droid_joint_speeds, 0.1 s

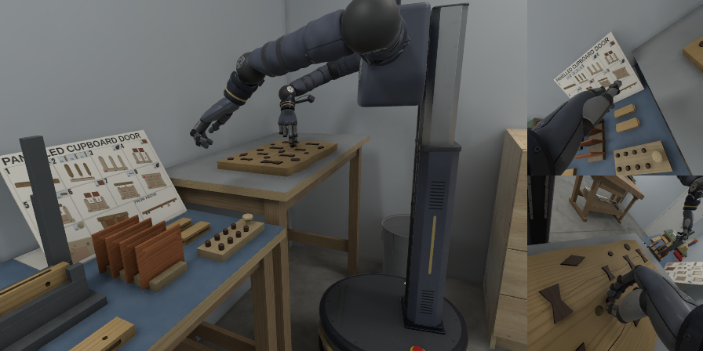R joints 77 57 -100 111 111 -51 -65, 395 -151 890, -1 3 -100, -25 97 3, 11, tips 15 32 124, 24 57 126, 7 59 125, -10 40 64, -21 39 58. L joints 61 89 -72 122 58 -52 44, 467 385 973, 0 0 -100, -100 0 0, 0, tips 64 -96 80, 23 -81 105, 5 -84 111, -13 -78 106, -32 -69 91. Torso joints 724. Base. Camera 92 1173 1133, 30 -91 -27, -95 -30 -5

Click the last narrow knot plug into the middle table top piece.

[0.00, 0.00, 0.00, -0.01, 0.00, 0.00, -0.01, 1.00, 0.000, 0.000, 0.000, -0.003, 0.009, 0.009, 0.000, 0.000, 0.000, 0.000, 0.000, -0.012, 0.000, 0.000, 0.000, 0.00, 0.00, 0.00, 0.00, 0.00, 0.00, 0.00, 1.00, 0.000, 0.000, 0.000, 0.000, 0.000, 0.000, 0.000, 0.000, 0.000, 0.000, 0.000, 0.000, 0.000, 0.000, 0.000, 0.000, 0.000, 0.000, 0.00]
